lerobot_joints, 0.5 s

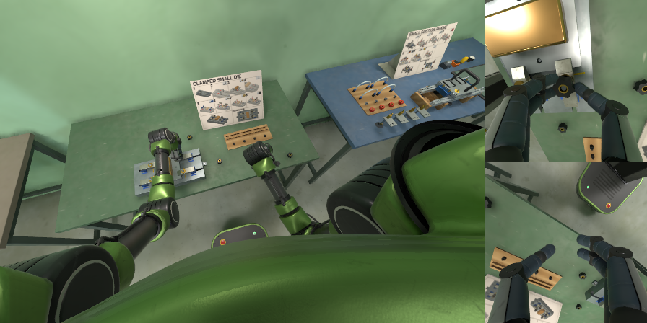R joints -16 -12 118 -36 -87 -119, 416 -193 173, 0 0 -100, -64 76 0, 32, tips 0 -25 145, 12 24 146, -12 24 146. L joints 0 20 69 9 -57 164, 623 211 96, -13 3 -99, 96 -24 -14, 23, tips 0 20 145, 12 -20 146, -12 -20 146. Torso joints 833. Base. Camera 92 -15 957, 42 -11 -90, -25 -97 0
{"right_j1.pos": -15.6, "right_j2.pos": -11.8, "right_j3.pos": 117.5, "right_j4.pos": -35.7, "right_j5.pos": -87.1, "right_j6.pos": -118.6, "right_grip.pos": 26, "right_thumb_x.pos": 0.0, "right_thumb_y.pos": -25.3, "right_thumb_z.pos": 144.9, "right_index_x.pos": 11.5, "right_index_y.pos": 24.3, "right_index_z.pos": 146.5, "right_middle_x.pos": -11.5, "right_middle_y.pos": 24.1, "right_middle_z.pos": 146.3, "left_j1.pos": -0.1, "left_j2.pos": 19.6, "left_j3.pos": 68.8, "left_j4.pos": 8.6, "left_j5.pos": -57.2, "left_j6.pos": 163.6, "left_grip.pos": 18, "left_thumb_x.pos": 0.0, "left_thumb_y.pos": 20.2, "left_thumb_z.pos": 145.1, "left_index_x.pos": 11.5, "left_index_y.pos": -19.5, "left_index_z.pos": 146.4, "left_middle_x.pos": -11.5, "left_middle_y.pos": -20.2, "left_middle_z.pos": 146.2, "t1.pos": 832.9, "forward.pos": 0.0, "left.pos": 0.0, "turn_left.pos": 0.0}

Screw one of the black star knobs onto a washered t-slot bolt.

{"right_j1.pos": -15.6, "right_j2.pos": -11.8, "right_j3.pos": 117.6, "right_j4.pos": -35.7, "right_j5.pos": -87.1, "right_j6.pos": -118.7, "right_grip.pos": 26, "right_thumb_x.pos": 0.0, "right_thumb_y.pos": -24.7, "right_thumb_z.pos": 144.9, "right_index_x.pos": 11.5, "right_index_y.pos": 24.8, "right_index_z.pos": 146.6, "right_middle_x.pos": -11.5, "right_middle_y.pos": 24.4, "right_middle_z.pos": 146.4, "left_j1.pos": 2.7, "left_j2.pos": 24.3, "left_j3.pos": 61.3, "left_j4.pos": 31.7, "left_j5.pos": -78.7, "left_j6.pos": 100.0, "left_grip.pos": 6, "left_thumb_x.pos": 0.0, "left_thumb_y.pos": 12.6, "left_thumb_z.pos": 142.9, "left_index_x.pos": 11.5, "left_index_y.pos": -14.0, "left_index_z.pos": 145.0, "left_middle_x.pos": -11.5, "left_middle_y.pos": -13.8, "left_middle_z.pos": 144.4, "t1.pos": 832.7, "forward.pos": -0.1, "left.pos": 0.0, "turn_left.pos": 0.0}
